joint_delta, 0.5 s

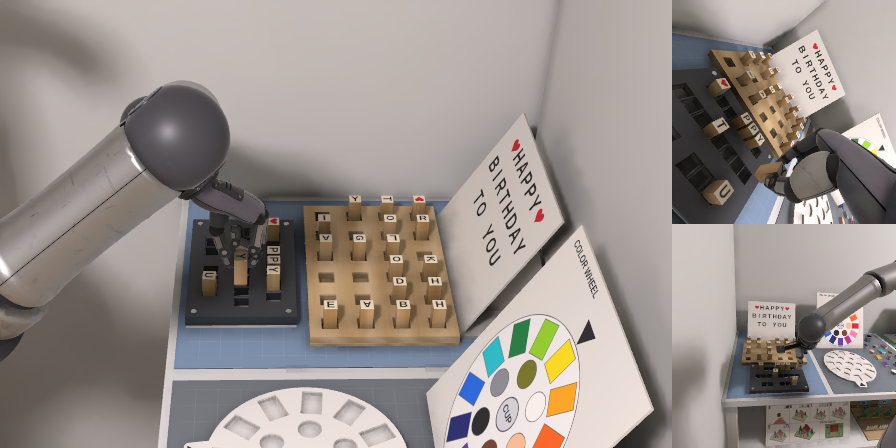R joints 142 29 46 127 -91 -81 116, 422 -121 84, -10 -14 -98, 80 -60 1, 5, tips 13 27 105, 13 51 105, 6 37 56, -8 35 50. Torso joints 647. Base. Camera -194 -986 927, 53 60 -60, 77 -64 4

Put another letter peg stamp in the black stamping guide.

R460472472511449528562495t501507498i501493498m500500501r500500500 B500500500
